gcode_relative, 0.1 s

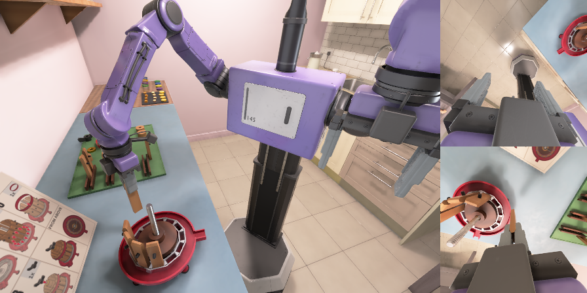R 526 -226 1050, 0 0 -100, -10 -100 0, 10. L 389 260 1267, 0 0 -100, 0 -100 0, 94. Base. Camera 710 216 1468, -68 -48 -56, -59 81 2

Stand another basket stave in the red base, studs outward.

T1 G91 G1 X7.2 Y9.2 Z0.6 A0.0 B0.1 C4.0 S0.5
